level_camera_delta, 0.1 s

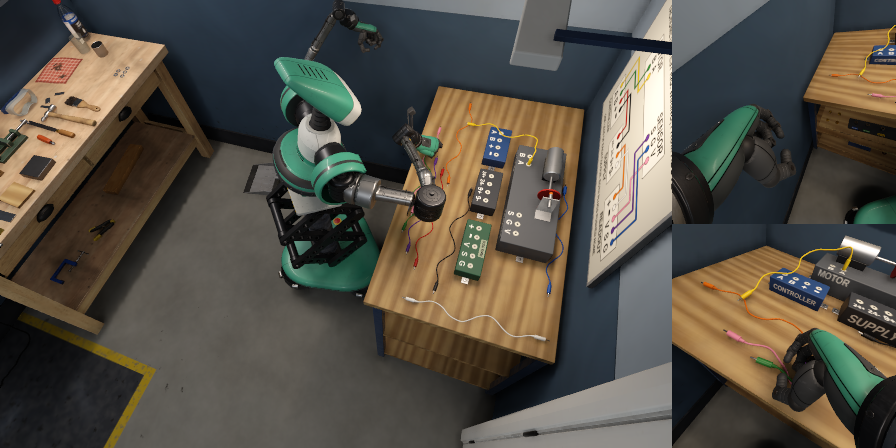R 233 1320 1098, 5 91 42, 98 4 -20, 9, tips 17 30 107, 18 64 108, 7 43 75, -10 40 66, -21 39 59. L 26 1130 1485, 12 94 -32, -91 -3 -41, 9, tips 17 -30 106, 18 -64 108, 6 -43 74, -10 -40 66, -22 -39 60. Base. Camera 1347, -10 86 50, 99 11 0

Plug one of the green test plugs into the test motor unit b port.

R510516513496500501501t500500500i500500500m500500500r500500500l500500500 L500500500500500500501t500500500i500500500m500500501r500500500l501500500 B500500500
